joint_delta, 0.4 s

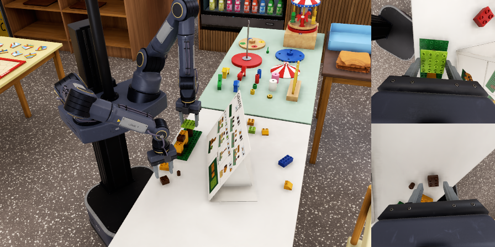R joints 6 68 34 92 -69 57 -100, 477 -37 54, 0 -1 -100, -22 -98 0, 52. L joints -6 33 -19 137 -52 12 -17, 297 238 83, 0 0 -100, 85 53 0, 63. Torso joints 549. Base. Camera 1469 -619 1118, -66 47 -58, 61 79 -5

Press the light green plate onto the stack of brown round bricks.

R500500500499500500500500 L485528476497488471516490 B500500500
